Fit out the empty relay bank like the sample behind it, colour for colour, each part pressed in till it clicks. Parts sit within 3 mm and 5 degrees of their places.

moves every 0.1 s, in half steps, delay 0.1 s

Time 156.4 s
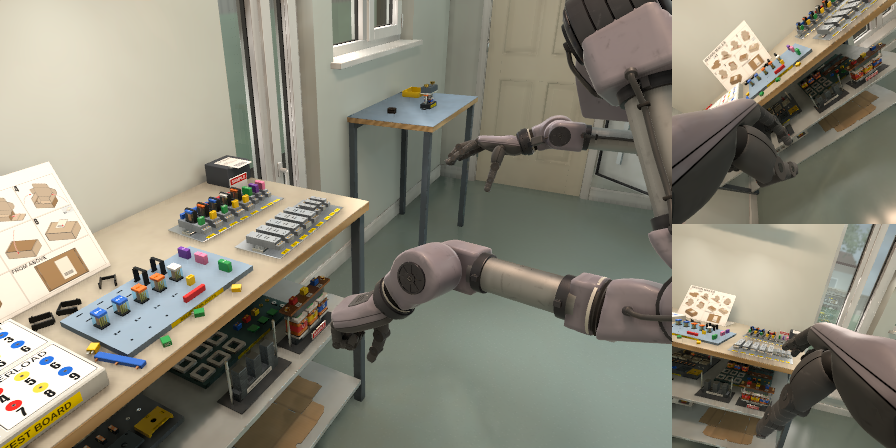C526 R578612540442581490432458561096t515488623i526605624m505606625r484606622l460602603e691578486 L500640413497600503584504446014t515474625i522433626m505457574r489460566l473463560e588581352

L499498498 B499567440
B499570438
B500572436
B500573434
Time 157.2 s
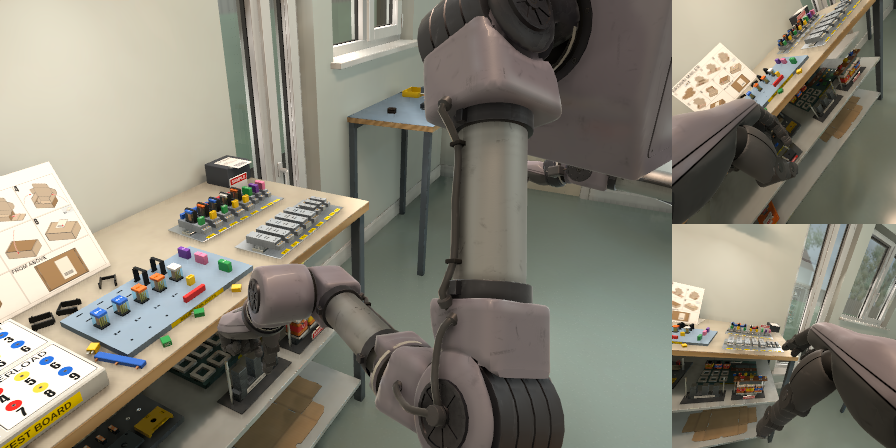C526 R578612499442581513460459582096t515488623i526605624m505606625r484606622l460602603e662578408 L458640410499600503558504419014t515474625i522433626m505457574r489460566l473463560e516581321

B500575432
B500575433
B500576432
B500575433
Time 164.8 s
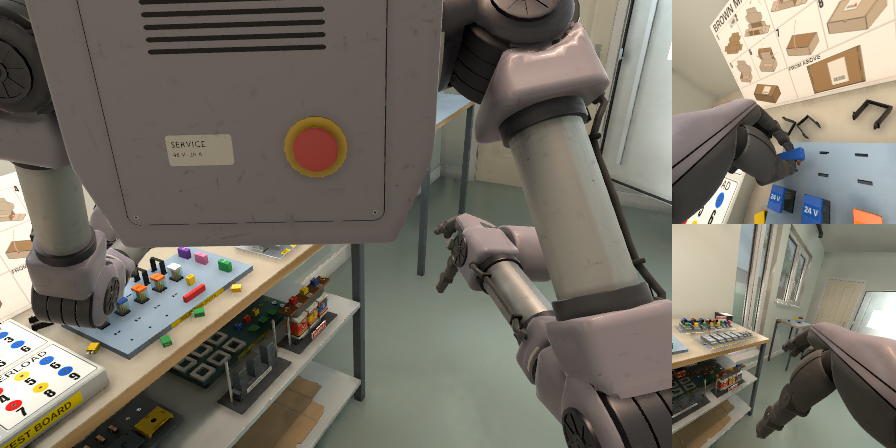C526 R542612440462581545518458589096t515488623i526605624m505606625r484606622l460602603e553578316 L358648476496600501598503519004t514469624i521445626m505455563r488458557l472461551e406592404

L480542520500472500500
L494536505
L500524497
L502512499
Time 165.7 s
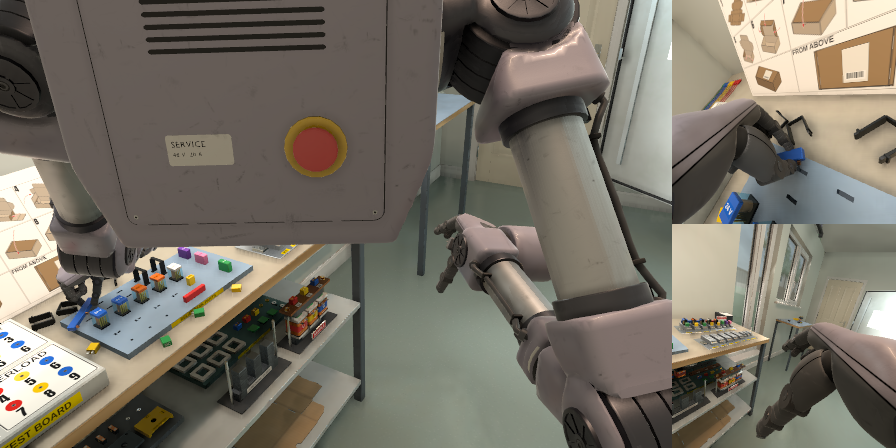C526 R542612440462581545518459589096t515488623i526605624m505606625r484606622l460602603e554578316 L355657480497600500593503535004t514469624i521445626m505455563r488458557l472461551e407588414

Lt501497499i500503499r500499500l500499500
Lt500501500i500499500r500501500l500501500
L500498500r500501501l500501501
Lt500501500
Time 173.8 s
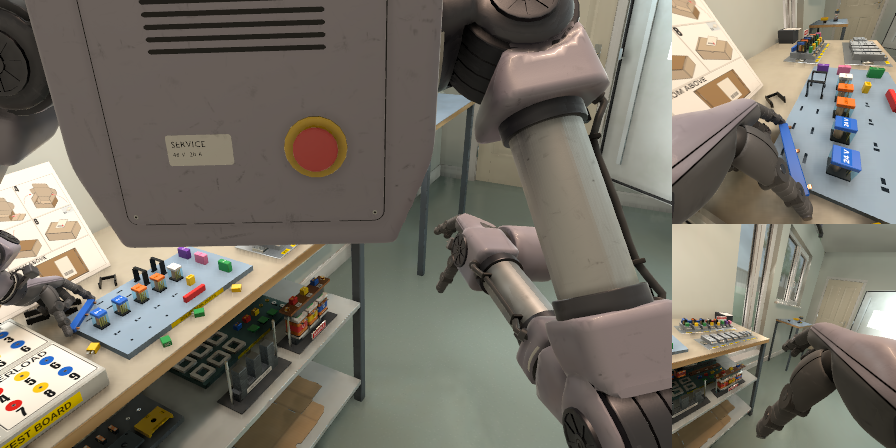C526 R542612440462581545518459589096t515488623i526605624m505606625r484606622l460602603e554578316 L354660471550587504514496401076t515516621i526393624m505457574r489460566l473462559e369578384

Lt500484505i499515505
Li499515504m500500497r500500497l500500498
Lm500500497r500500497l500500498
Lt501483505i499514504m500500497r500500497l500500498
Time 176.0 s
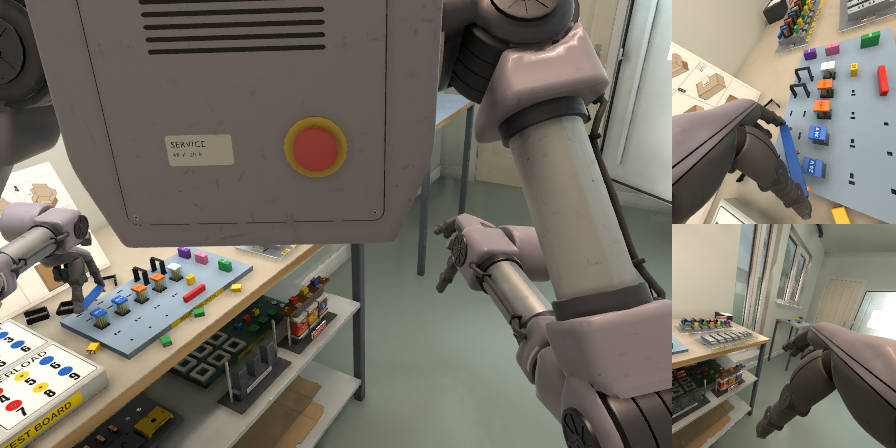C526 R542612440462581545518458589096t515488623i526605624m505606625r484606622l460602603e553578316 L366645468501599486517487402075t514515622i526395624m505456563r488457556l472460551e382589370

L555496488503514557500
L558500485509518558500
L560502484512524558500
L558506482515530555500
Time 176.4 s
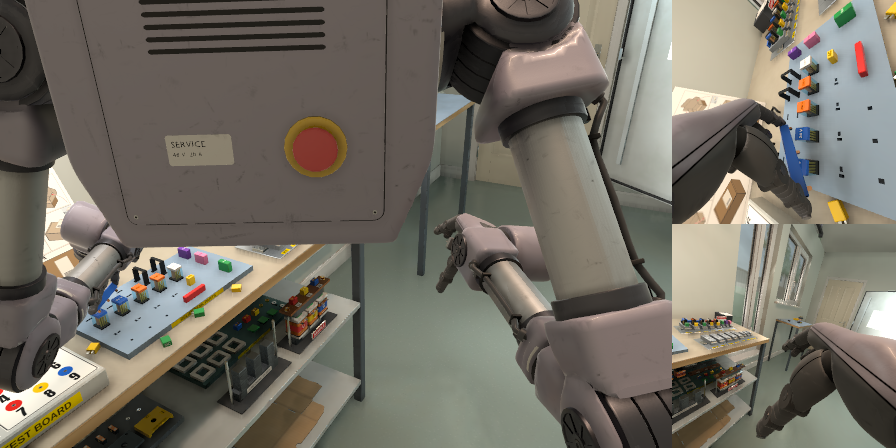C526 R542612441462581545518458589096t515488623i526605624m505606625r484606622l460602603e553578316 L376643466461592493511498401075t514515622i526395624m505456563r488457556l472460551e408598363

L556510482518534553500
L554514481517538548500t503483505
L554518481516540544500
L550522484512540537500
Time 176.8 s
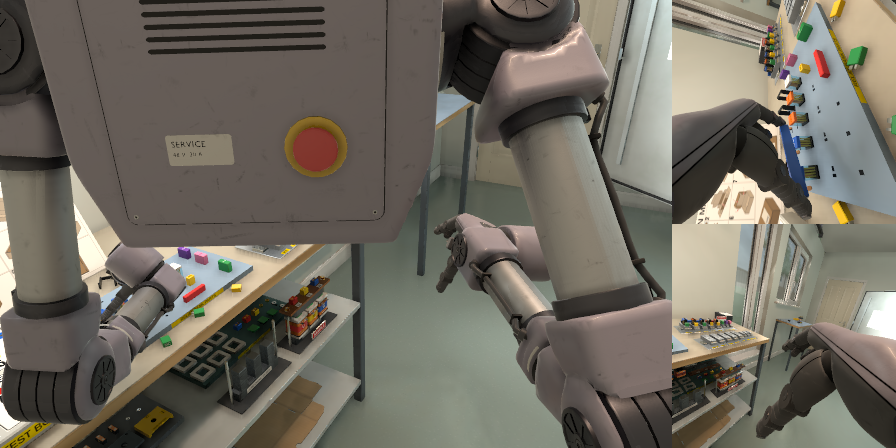C526 R542612440462581545518459589096t515488623i526605624m505606625r484606622l460602603e553578316 L386644463432571516486509401075t515515622i526395624m505456563r488457556l472460551e422598351

L541524487509538529500
L534528487508534525500
L531536487504532520500
L521542490500524513500
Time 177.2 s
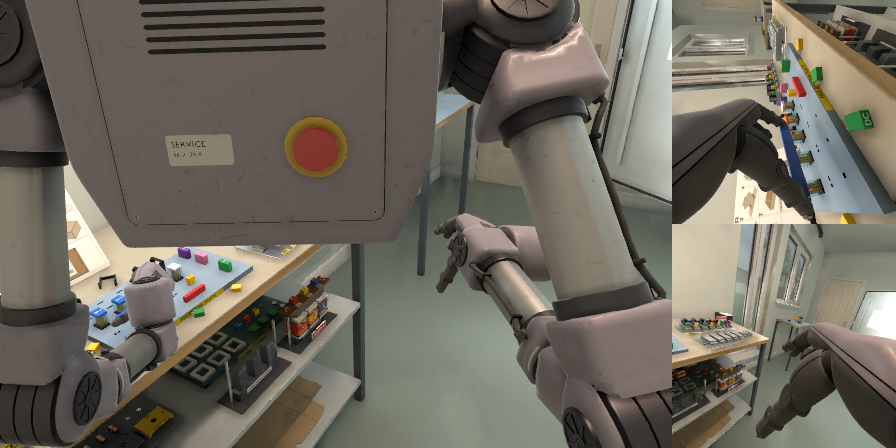C526 R542612440462581545518459589096t515488623i526605624m505606625r484606622l460602603e554578316 L394646461425555536463511408075t515515622i526395624m505456563r488457556l472460551e419596346

L510542494500514506500
L502528499500506503500
L500514500
Lt500483505
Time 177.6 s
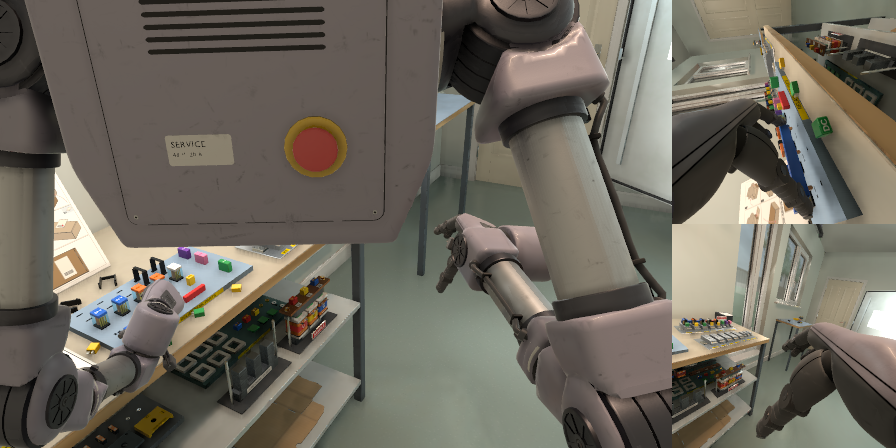C526 R542612440462581545518459589096t515488623i526605624m505606625r484606622l460602603e554578316 L397654460426550545453508412075t515515622i526395624m505456563r488457556l472460551e414595346

hold
hold
L500506500500502500500
L503510500
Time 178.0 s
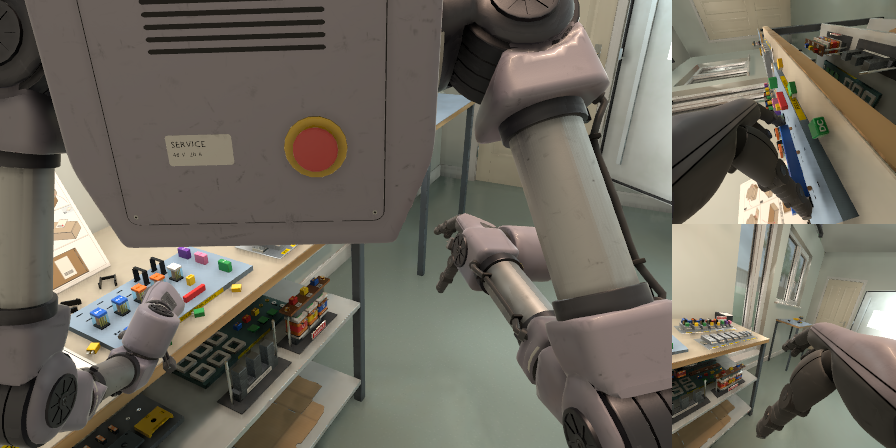C526 R542612440462581545518459589096t515488623i526605624m505606625r484606622l460602603e554578316 L397654460426550545452508413075t514515622i526395624m505456563r488457556l472460551e413595346

L501508502501502502500
L501506502501502502500
L501506502
L500508500
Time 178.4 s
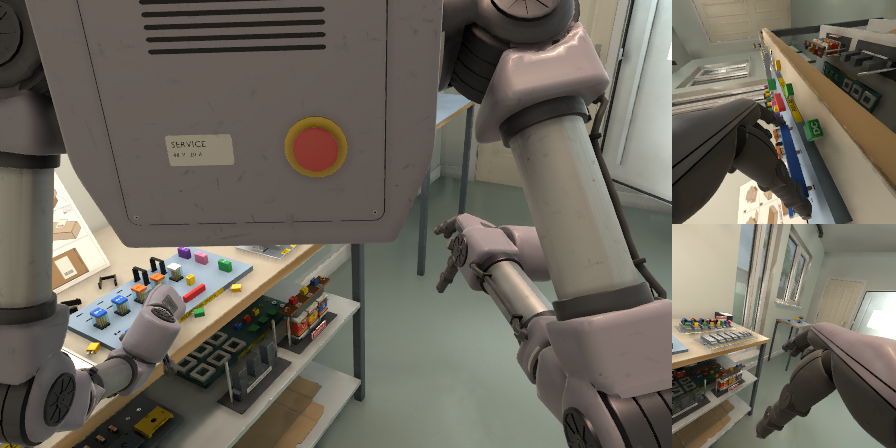C526 R542612440462581545518459589096t515488623i526605624m505606625r484606622l460602603e554578316 L397656461426549546451508413075t514515622i526395624m505456563r488457556l472460551e412595347

L500508500
L500508500
hold
hold
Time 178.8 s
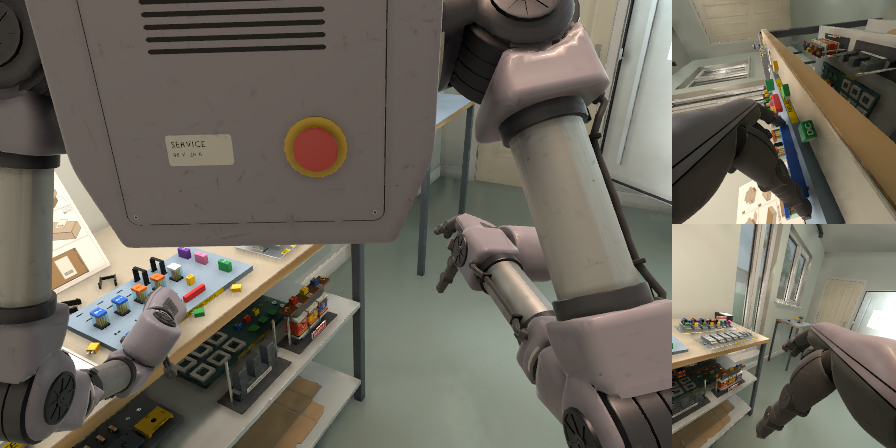C526 R542612440462581545518459589096t515488623i526605624m505606625r484606622l460602603e554578316 L397657461426549547451508413075t514515622i526395624m505456563r488457556l472460551e412596348

hold
Lt501492503i499506502
Lt500501500i500499500
hold
hold
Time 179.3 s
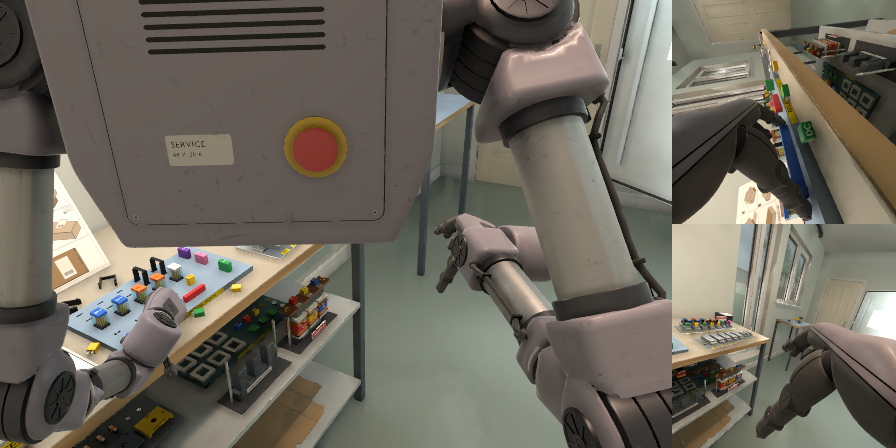C526 R542612440462581545518459589096t515488623i526605624m505606625r484606622l460602603e554578316 L397657461426549547451509413077t514517621i526394624m505456563r488457556l472460551e412596348

hold
Lt500503499i502487494
Lt499504499i501489495
Li501489494
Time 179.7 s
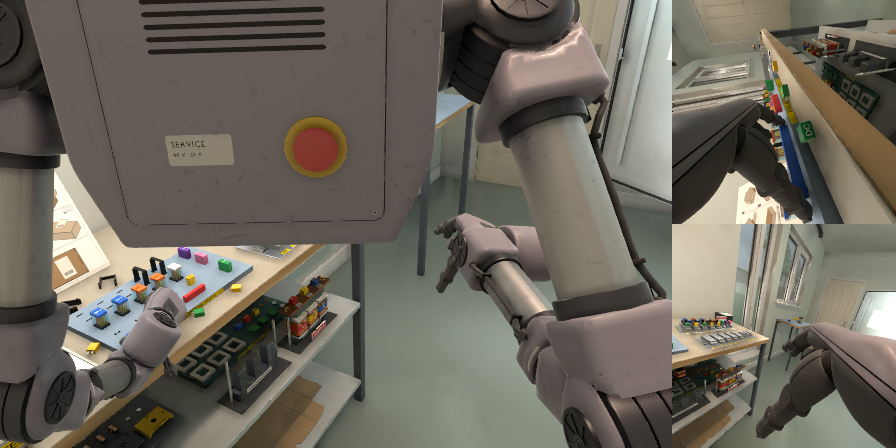C526 R542612440462581545518459589096t515488623i526605624m505606625r484606622l460602603e554578316 L397658461426549547451508413080t514518621i526391623m505456563r488457556l472460551e412596348

Lt500499501i501492496
Lt501500500i500495497
Li500498499
Lt500497501
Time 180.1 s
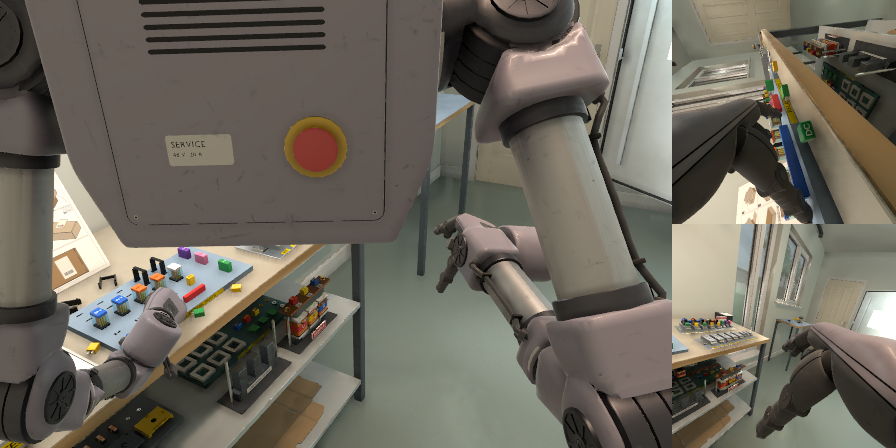C526 R542612440462581545518459589096t515488623i526605624m505606625r484606622l460602603e554578316 L397658461426549547451508413087t514518621i528378616m505456563r488457556l472460551e412596348

hold
Lt500496502
Lt501496502
hold
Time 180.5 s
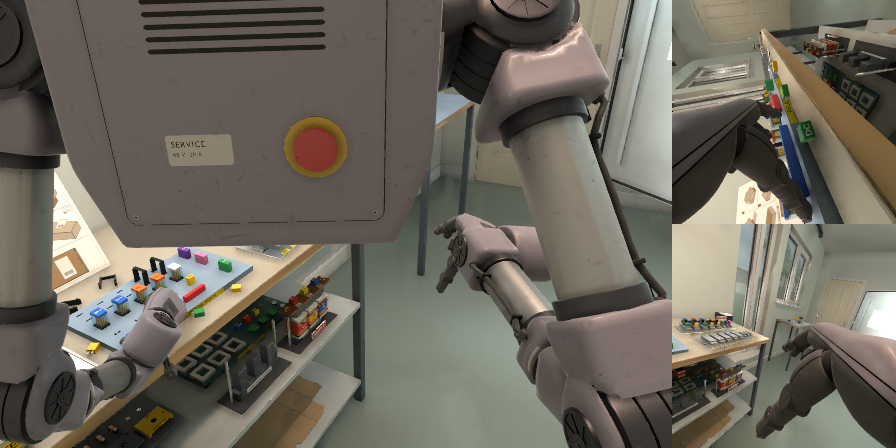C526 R542612440462581545518459589096t515488623i526605624m505606625r484606622l460602603e554578316 L397658460426549547451508413084t514516621i528378616m505456563r488457556l472460551e412596348

Lt500497501
Lt500497501
L499500498
L498498494
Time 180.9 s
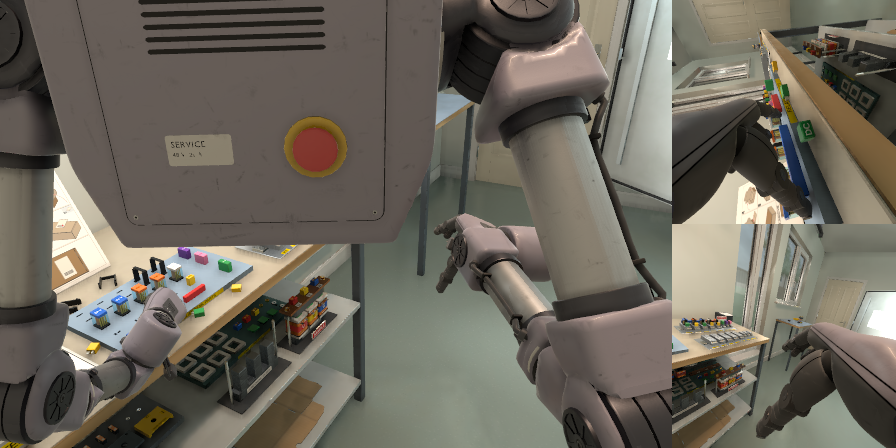C526 R542612440462581545518459589096t515488623i526605624m505606625r484606622l460602603e554578316 L397658460426549547451508413083t514515622i528378616m505456563r488457556l472460551e412596348

L498490494
L499480498
L500474500
L500472500
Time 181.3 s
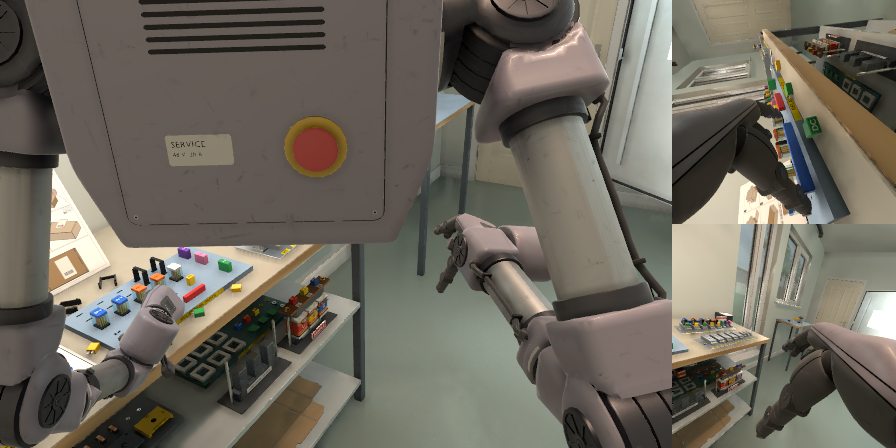C526 R542612440462581545518459589096t515488623i526605624m505606625r484606622l460602603e554578316 L397654460426549547451508413081t514513623i528378617m505456563r488457556l472460551e412595345

L500482500
L500494500
hold
hold
Li500501501m500500501
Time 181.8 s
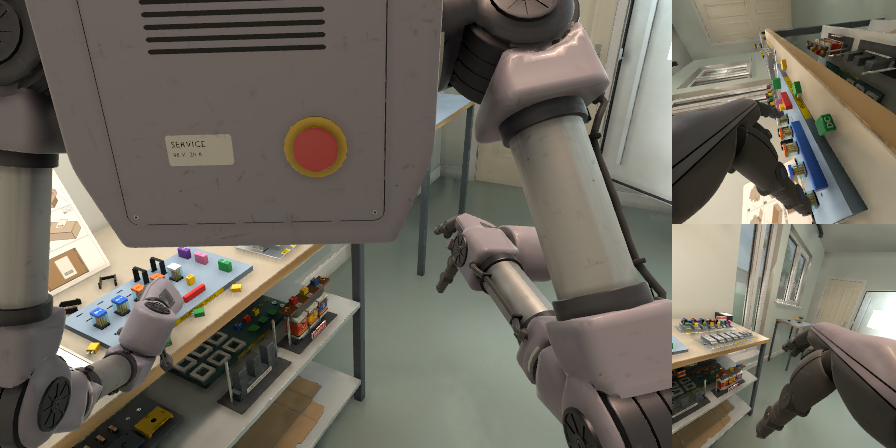C526 R542612440462581545518459589096t515488623i526605624m505606625r484606622l460602603e554578316 L397652460426549547451508413081t514513623i528378617m505456563r488457556l472460551e413595344

Li499505503m500503512r500500501
Li499510505m500494539r500501503l500501501
Lt501499500i499513506m500460557r500501505l500501504
Li499510504m500443547r500500506l501502507
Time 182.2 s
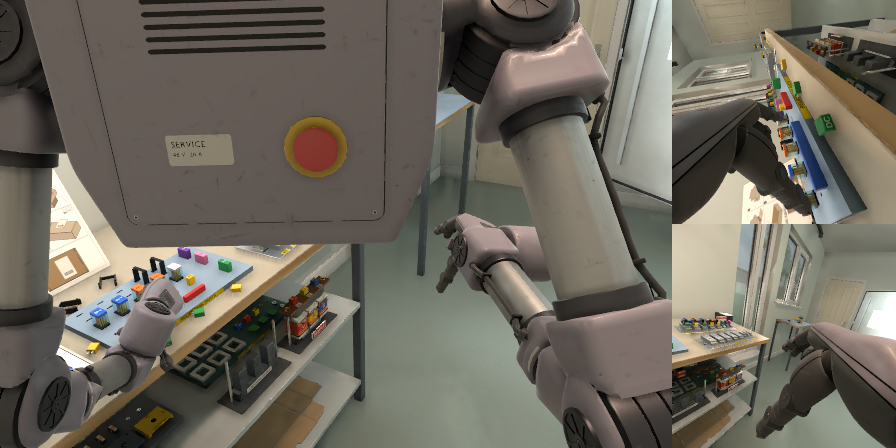C526 R542612440462581545518459589096t515488623i526605624m505606625r484606622l460602603e554578316 L397652460426549547451508413078t515513623i526391623m505449604r488458559l472461552e413595344

Lr500501506l500502507
Lm500471503r500501505
Lm500486499r500502503
Ll500500501
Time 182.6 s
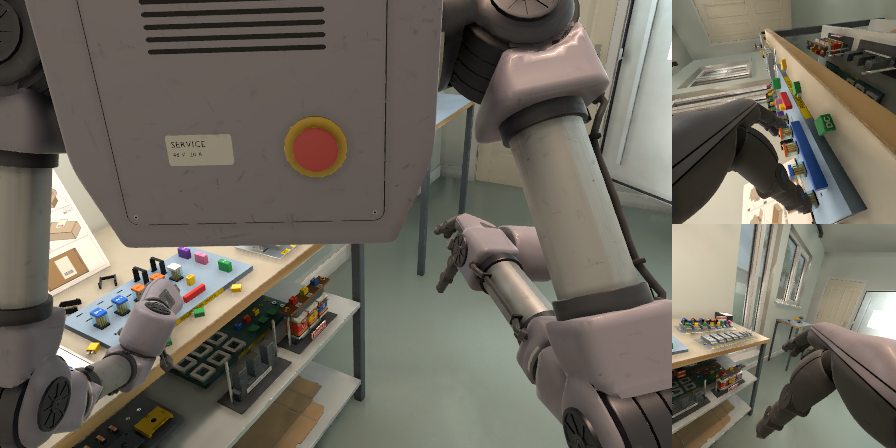C526 R542612440462581545518459589096t515488623i526605624m505606625r484606622l460602603e554578316 L397652460426549547451508413096t515512623i526398626m505396626r489460566l473462559e413595344

hold
hold
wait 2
L498488504501486489500t500491502i500501500m500503500
L497480505504472476500t500487502i500504500m500507500
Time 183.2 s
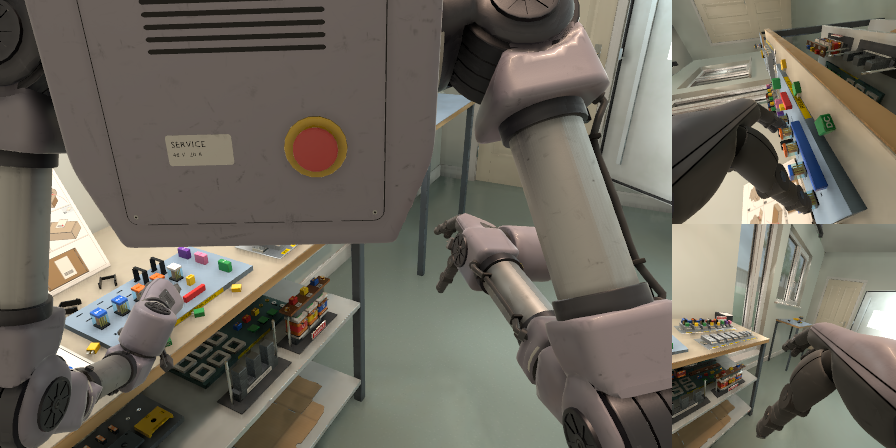C526 R542612440462581545518459589096t515488623i526605624m505606625r484606622l460602603e554578316 L396651460426551544454510412096t515510623i525400626m505394625r489460566l473462560e414595345

L498480510506460466500t500486501i499506499m500510500
L495484509508454462500t500488500i500505498m500510500
L493488511508450460500t500489500m500510500
L494490508508450460500t500489500i500504499m500510500
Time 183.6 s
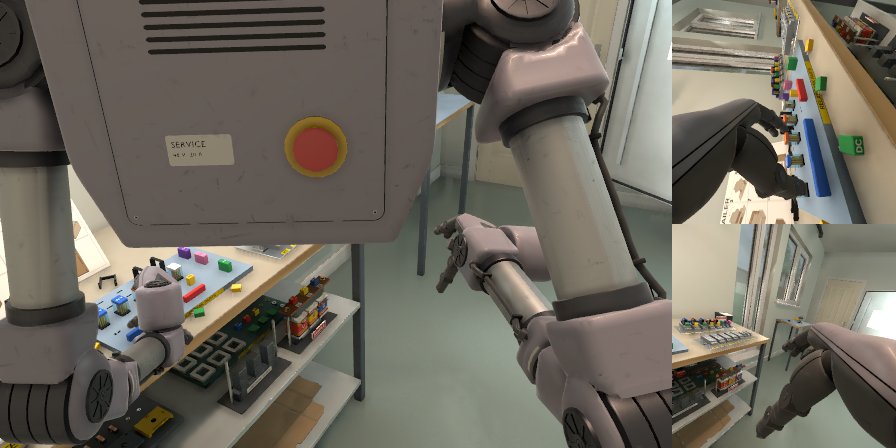C526 R542612440462581545518458589096t515488623i526605624m505606625r484606622l460602603e554578316 L396648461430566528482521404073t515495624i525408626m505405625r489460566l473462560e423597347

L492492509507450458500t500489500i499507500m500511500
L492492509508448457500t500489500i499510500m500511500
L492494509507448458500t500490500i499510500m500511500
L491494508508448460500t500491500i499510500m500511500
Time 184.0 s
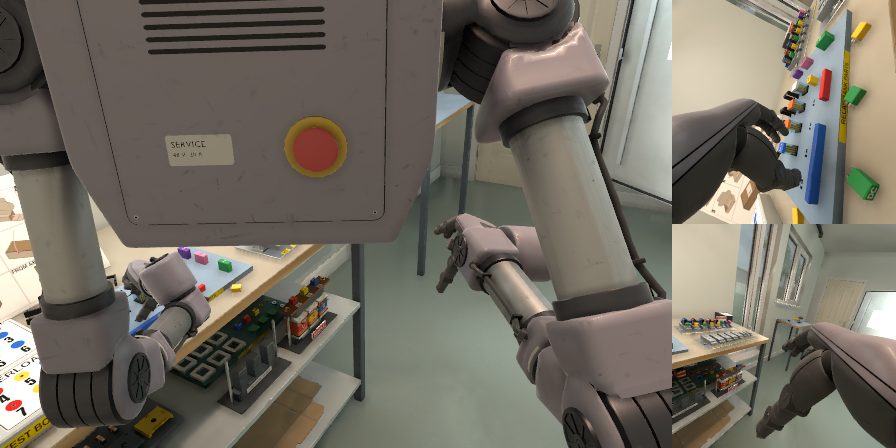C526 R542612440462581545518458589096t515488623i526605624m505606625r484606622l460602603e554578316 L394648462449586507529525408045t515480624i524418625m505421625r489460566l473462560e431599356

L489494509508448460500t500492500i499511500m500511500
L488496507508450460500t500498500i499511500m500511500
L488498507507450458500t500497500i499510500m500505500
L490500506506452461500t499497500i500505500m500504500
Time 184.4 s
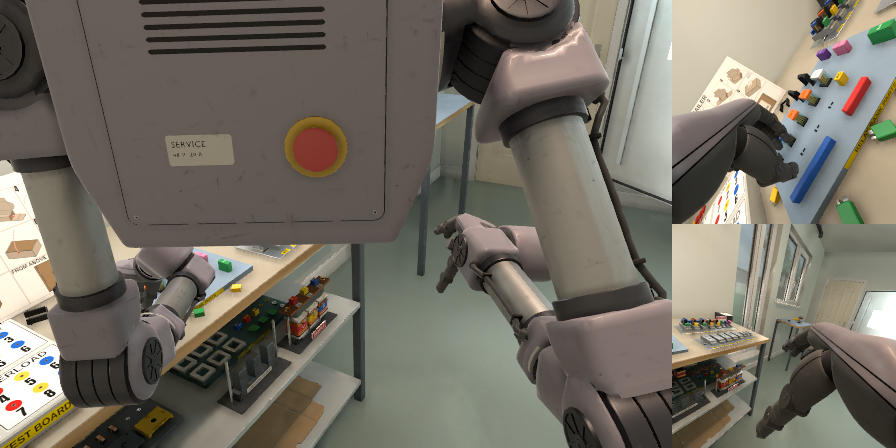C526 R542612440462581545518458589096t515488623i526605624m505606625r484606622l460602603e554578316 L393648463476597499566515427026t515474625i522432625m505434625r489460566l473462560e430600364

L490502506506456464500t499500500i500500499m500501500
L490504503506462469500t500491497i500504499m500506498r500499499l500500499
L493504501503476482500t500499500i500501500m500501500r500499500l500500499
L498502501501490492500t501495499i500501500m500502499
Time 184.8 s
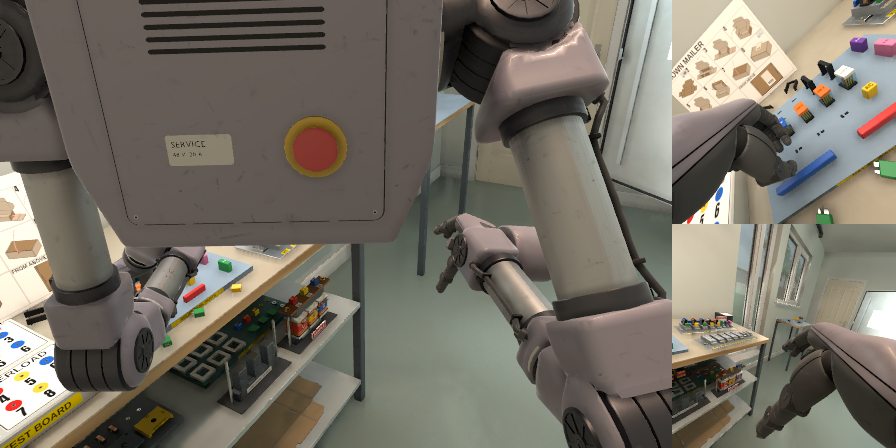C526 R542612440462581545518458589096t515488623i526605624m505606625r484606622l460602603e554578316 L392648464497600500584502446017t515468623i522435625m505437624r489460565l473462559e426600369

Lt501488497i500504499m500505498r500500498l500500498
Lt500502501i500500501m500499501r500501500l500500501
L499500498500500500500
Li500498501m500496502
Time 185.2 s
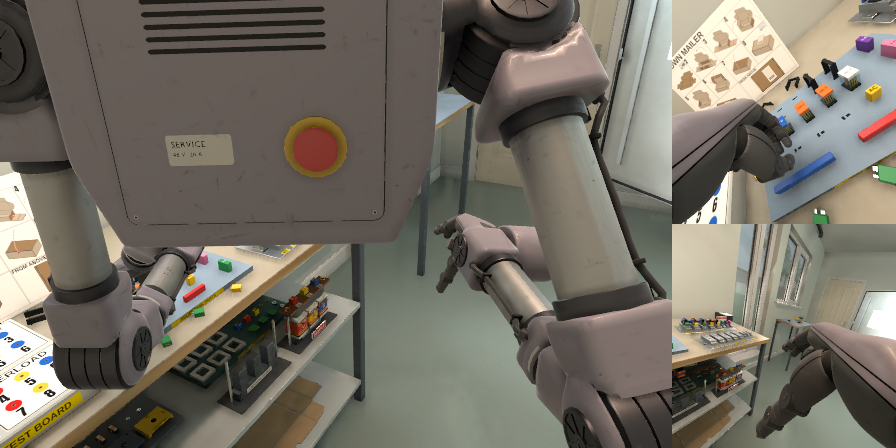C526 R542612440462581545518459589096t515488623i526605624m505606625r484606622l460602603e554578316 L392648464500600500586500448016t515467624i522436625m505437625r489460565l473463559e425600370

L502502499r500500501
L512508493m500499500
L522516486500498500500
L524528485
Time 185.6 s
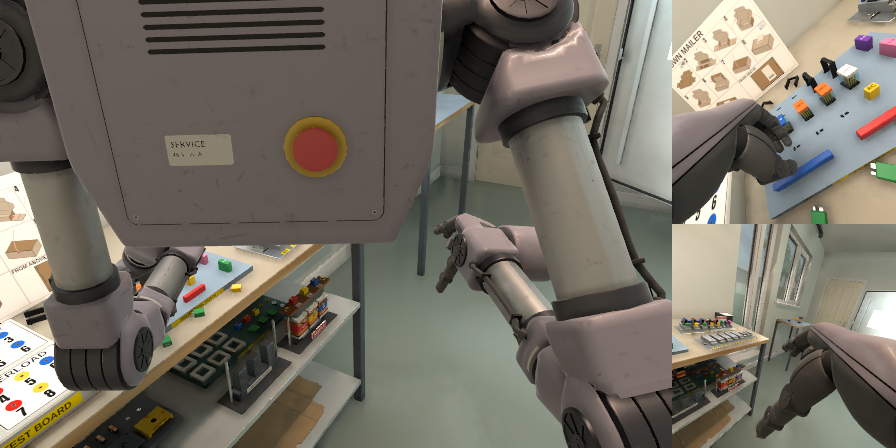C526 R542612441462581545518458589096t515488623i526605624m505606625r484606622l460602603e554578316 L393649463500600500586500448020t515470625i522435625m505436625r489460566l473462560e426600369

L515536490
L506532495
L502522499
L500512500
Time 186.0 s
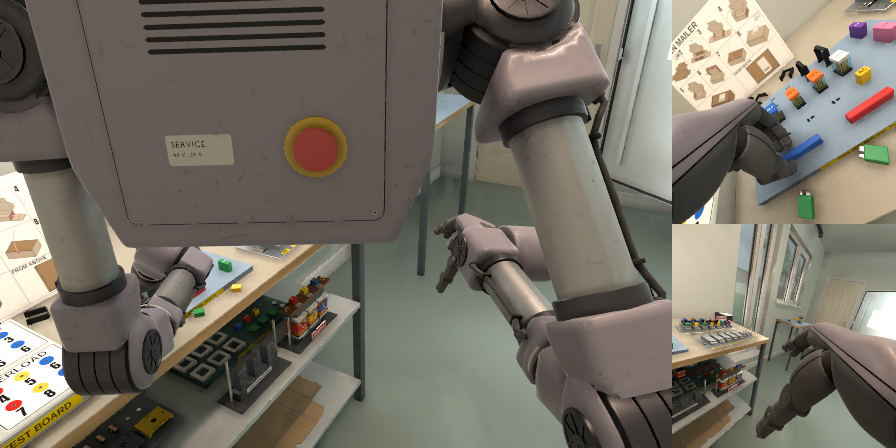C526 R542612440462581545518459589096t515488623i526605624m505606625r484606622l460602603e554578316 L396656461500600500586500449020t515470625i522435625m505435625r489460566l473462560e429600368

L498506501
hold
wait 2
Lt500495500i500504500m500504500
Lt500494500i499506500m500505500
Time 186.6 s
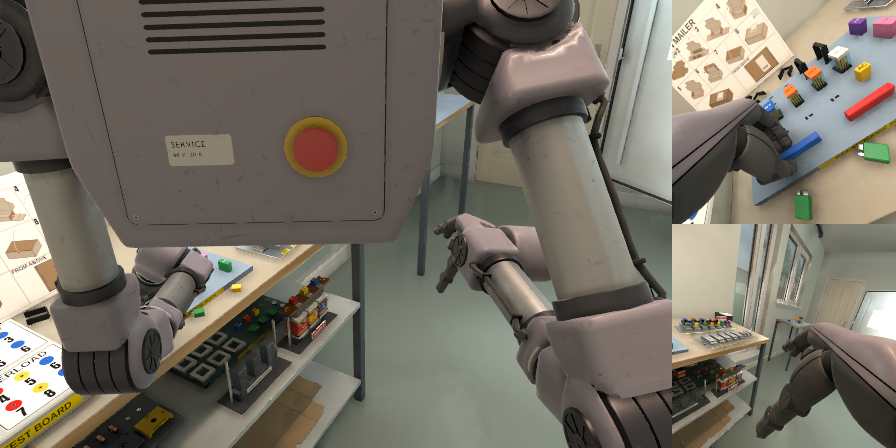C526 R542612440462581545518459589096t515488623i526605624m505606625r484606622l460602603e554578316 L396657461500600500586500449020t515470625i522435625m505435625r489460566l473462560e429600368

Lt500494500m500505500
Lt500494500i499506500m500506500
Lt500494500i499506500m500505500
Lt500499500
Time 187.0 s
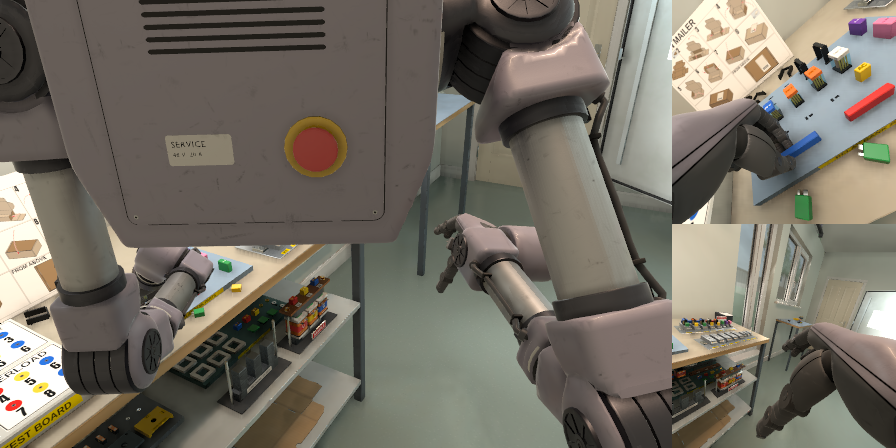C526 R542612440462581545518459589096t515488623i526605624m505606625r484606622l460602603e554578316 L396657461500600500586500449008t515464625i521442626m505442626r489460566l473462560e429600368

Lt502483493i499508496m500507496r500500499l500500499
Lt504468484i499514493m500513492r500500497l500500497
Lt506457476i498519490m500518489
Lt506460477i498521490r500500497l500500497
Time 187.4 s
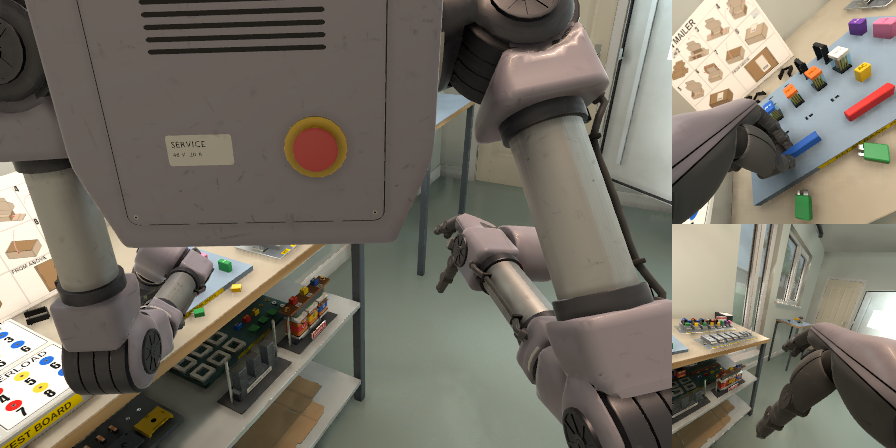C526 R542612440462581545518459589096t515488623i526605624m505606625r484606622l460602603e554578316 L396657461500600500586500449004t514462624i521443625m505443625r489460564l473462558e429600368

Lt507461478m500519489r500500497l500500498
Lr500500497l500500498
Lr500500497l500500498
L500498500
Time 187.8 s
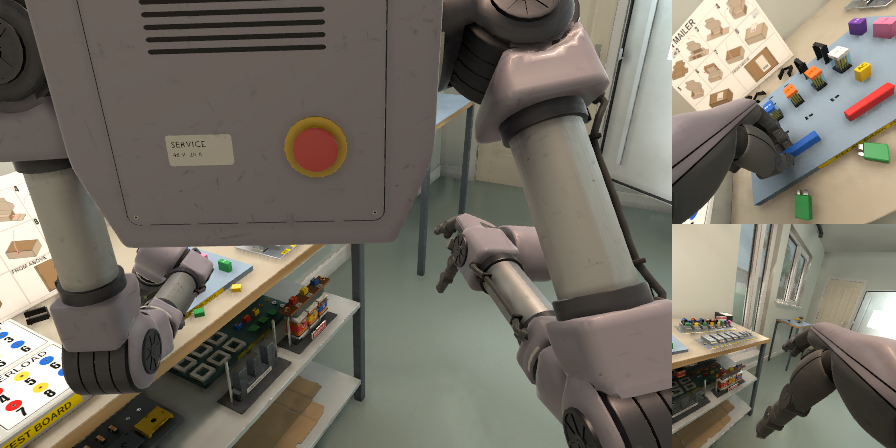C526 R542612440462581545518459589096t515488623i526605624m505606625r484606622l460602603e554578316 L396657461500600500586500449003t514462624i521443625m505443625r489460561l473462555e429600368

Lr500499497l500499498
hold
L500494500
L500480500r500499499l500499498
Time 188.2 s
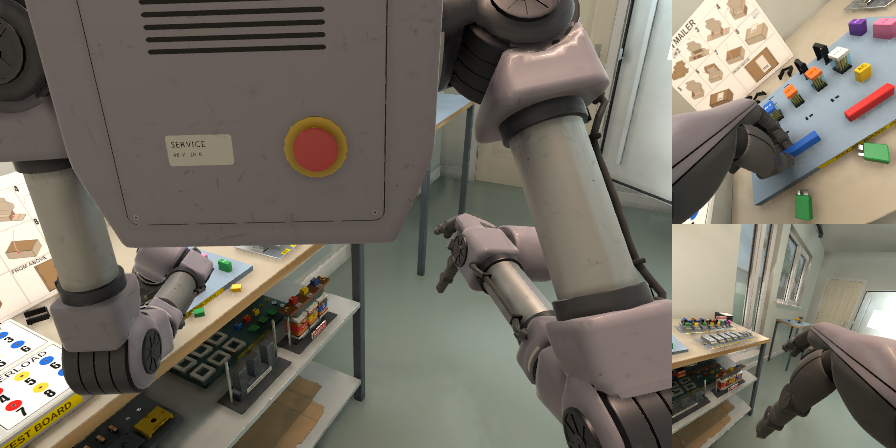C526 R542612440462581545518459589096t515488623i526605624m505606625r484606622l460602603e554578316 L396657461500600500586500449003t514462624i521443625m505443625r488459557l473462553e429600368

L500460506
L497438518
L491428542500498500500r500499499l500499499
L484428571
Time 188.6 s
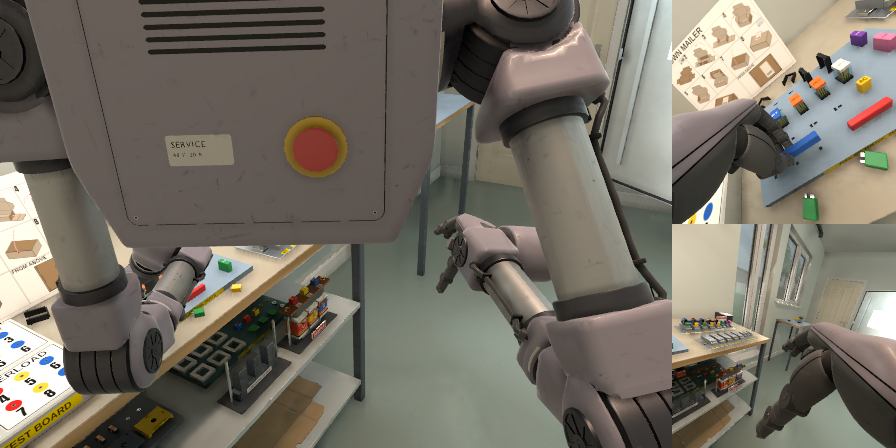C526 R542612440462581545518459589096t515488623i526605624m505606625r484606622l460602603e554578316 L396647463500600500586500449003t514462624i521443625m505443625r488458557l472461551e429600371

L480436598500496500500
L479452609
L475466617500496500500
L475478617
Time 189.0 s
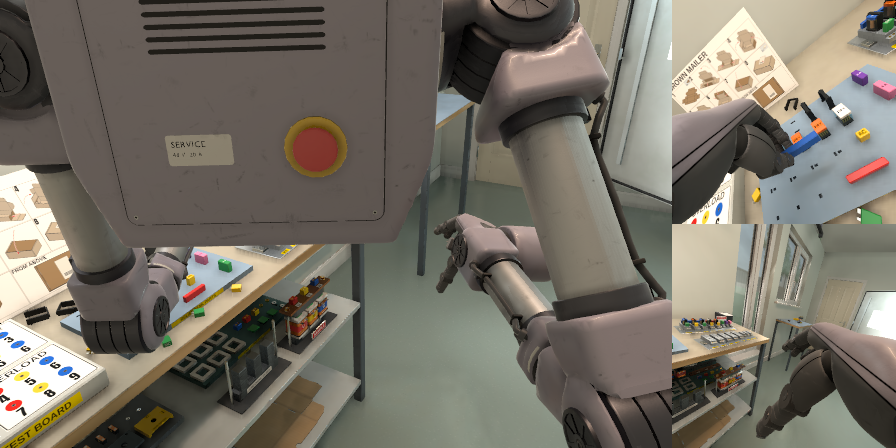C526 R542612440462581545518458589096t515488623i526605624m505606625r484606622l460602603e554578316 L392635484500600500587500451003t514462624i521443625m505443625r488458556l472460550e424598394

L474490616500496500500
L474500616
L478510602501498502500
L485518570501498502500
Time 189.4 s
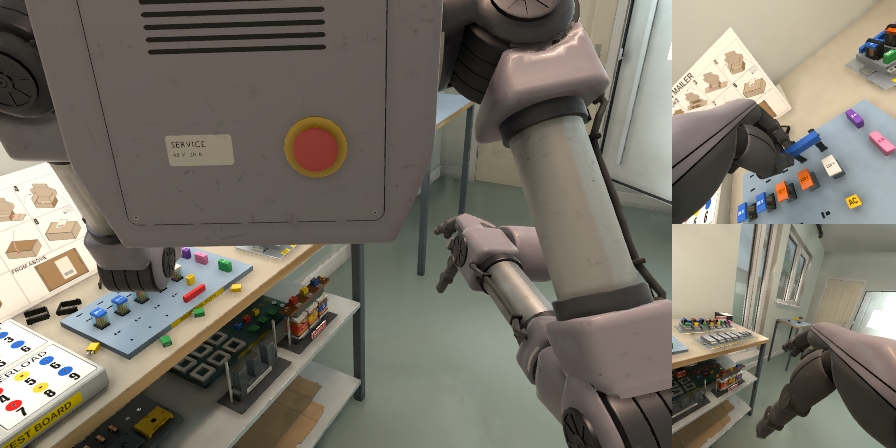C526 R542612440462581545518458589096t515488623i526605624m505606625r484606622l460602603e553578316 L386634508500600499588499453003t514461624i521443625m505443625r488458556l472460550e422588418

L494522536
hold
hold
hold
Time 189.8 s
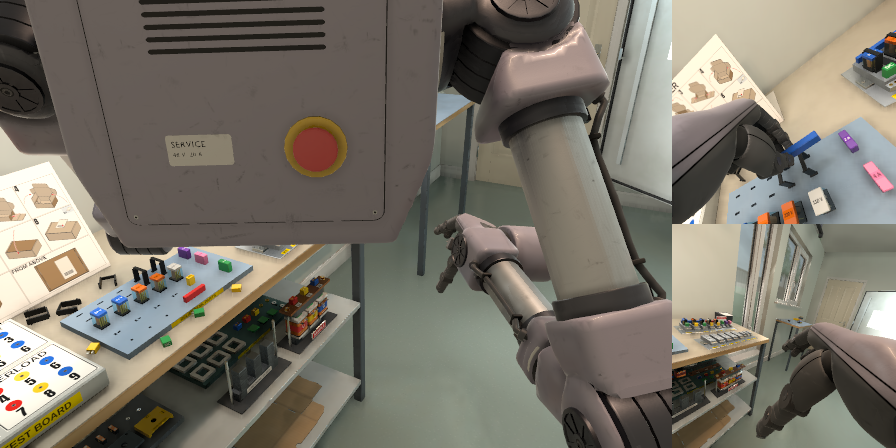C526 R542612440462581545518458589096t515488623i526605624m505606625r484606622l460602603e554578316 L385637515500600499589500454003t514462624i521443625m505443625r488458556l472460550e421584423

hold
hold
B502498500
B508492500
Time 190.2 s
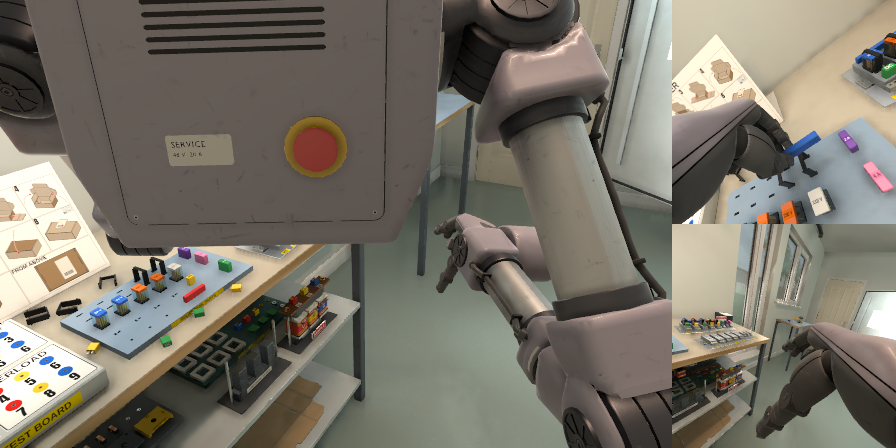C526 R542612440462581545518459589096t515488623i526605624m505606625r484606622l460602603e554578316 L385637515500600500589500454003t514462624i521443625m505443625r488458556l472460550e422584423

Lt508462478i498522489r500499500 B516483500
B524474499
B532466499
B538460499
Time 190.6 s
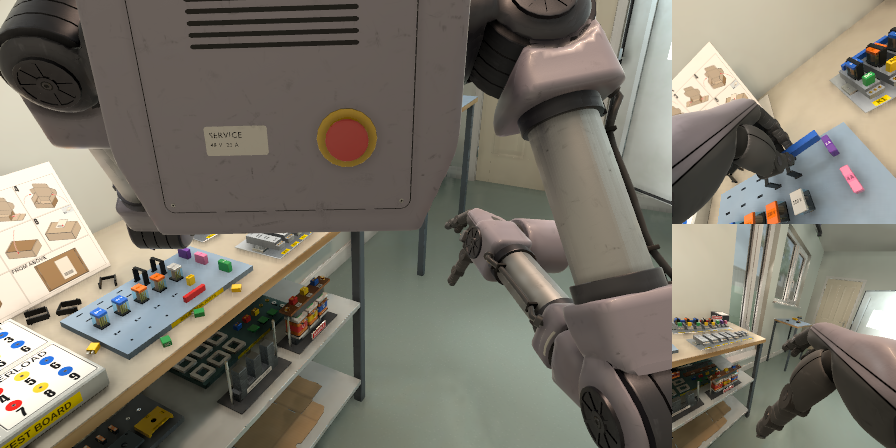C526 R550612447462581545518459589096t515488623i526605624m505606625r484606622l460602603e560578322 L393637522500600500589500454003t515461624i521443625m505443625r488457556l472460550e428584428

B543456499
B546452499
B546452499
B546452499
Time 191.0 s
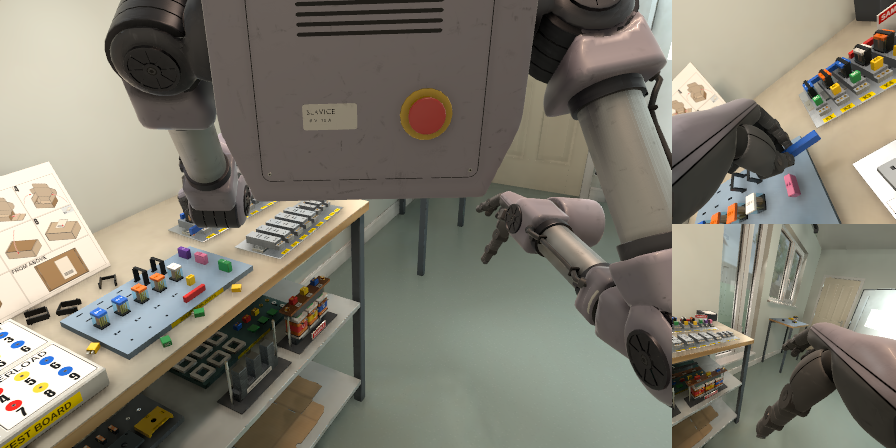C526 R572612468462581545518458589096t515488623i526605624m505606625r484606622l460602603e583578343 L415637543500600500589500453003t515461624i521443625m505443625r488457556l472460550e451584451

B544455499
B540458499
B535463499
B528470499
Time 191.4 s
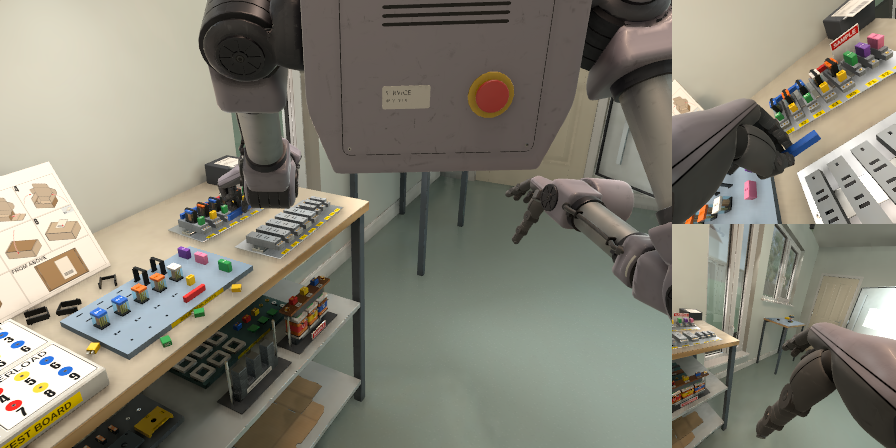C526 R591612485462581545518458589096t515488623i526605624m505606625r484606622l460602603e601578360 L435637561500600500588500453003t515461624i521443625m505443625r488457556l472460550e470584468

B521478500
B513487500
hold
hold
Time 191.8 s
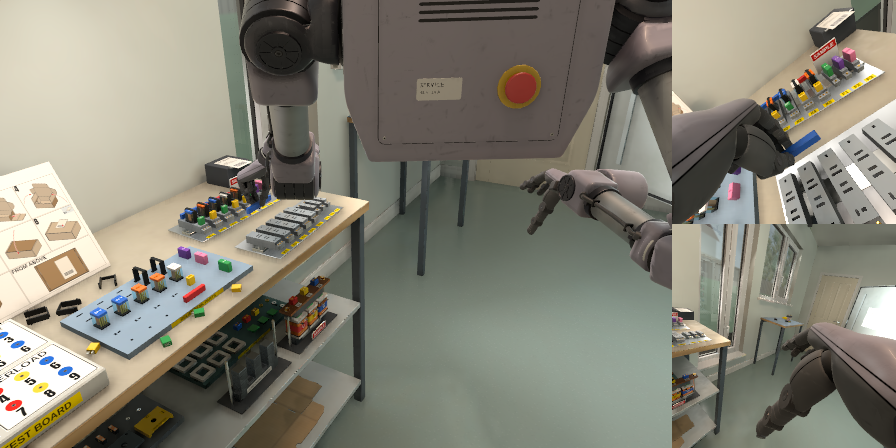C526 R597612491462581545518458589096t515488623i526605624m505606625r484606622l460602603e608578366 L441637567500600500588500453003t515461624i521443625m505443625r488457556l472460550e476584474

hold
hold
hold
hold
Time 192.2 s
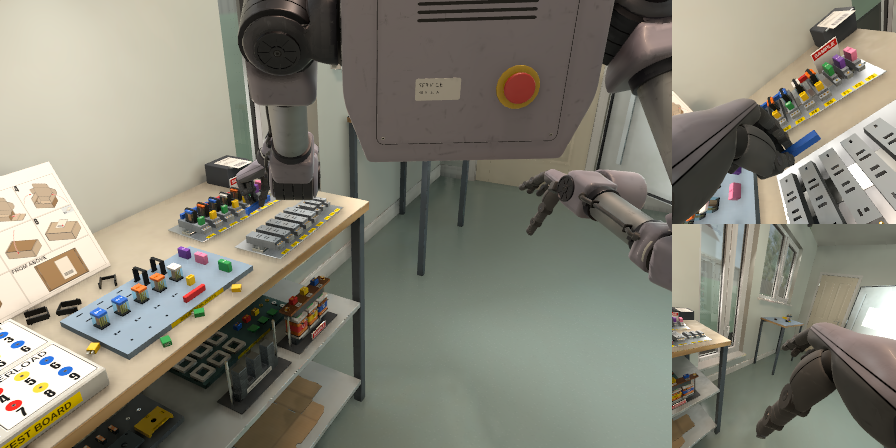C526 R597612490462581545518458589096t515488623i526605624m505606625r484606622l460602603e607578366 L440637566500600500588500453003t515461624i521443625m505443625r488457556l472460550e476584474

L503522495504502505500
L507544489508506509500
L508556488
L502546496
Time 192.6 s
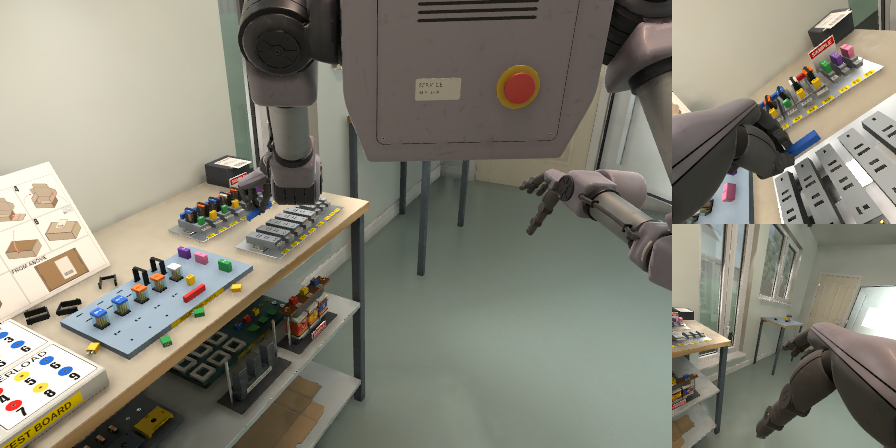C526 R597612490462581545518459589096t515488623i526605624m505606625r484606622l460602603e607578366 L441644564496600503587505451003t515461624i521443625m505443625r488457556l472460550e477586471

L500526503
L498512501
hold
hold
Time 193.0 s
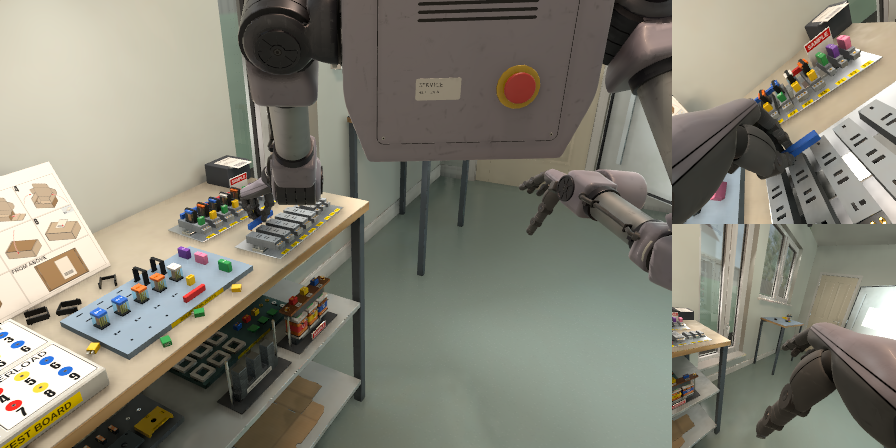C526 R597612490462581545518459589096t515488623i526605624m505606625r484606622l460602603e607578366 L441648565496600503587505451003t515461624i521443625m505443625r488457556l472460550e477586472

hold
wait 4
L499506498
L500510497498500501500
L500508497
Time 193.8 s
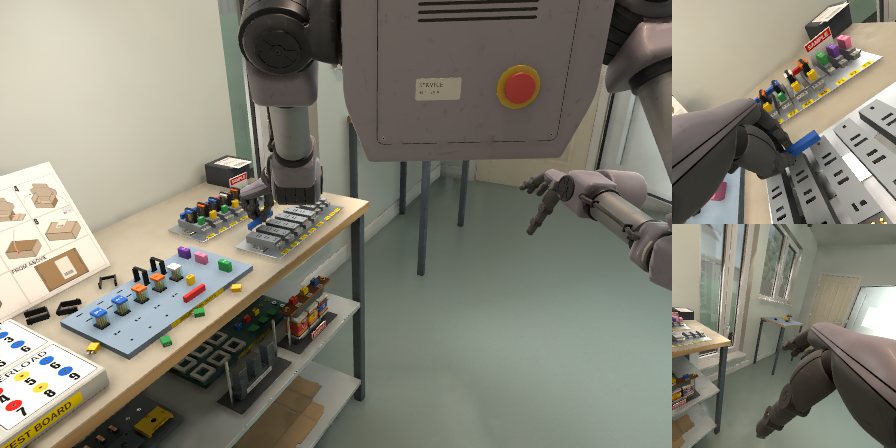C526 R597612490462581545518459589096t515488623i526605624m505606625r484606622l460602603e607578366 L441649565496600503587505451003t515461624i521443625m505443625r488457556l472460550e477586472

L500504500
L500506500t507463479i498523489m500520488
L500508500
L500510500
